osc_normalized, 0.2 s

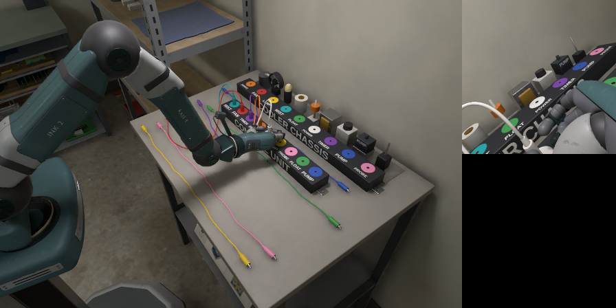R 701 132 910, 64 69 -33, 73 -69 -3, 11, tips 18 29 106, 18 66 108, 7 43 75. Base. Camera 349 -540 1537, 23 69 -69, 92 -38 -8

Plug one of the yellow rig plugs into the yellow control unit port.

[-0.108, -0.132, 0.171, -0.113, 0.011, -0.008, 0.77, 0.000, 0.000, 0.000, 0.000, 0.000, 0.000, 0.000, -0.001, -0.017, 0.001, 0.000, -0.001]
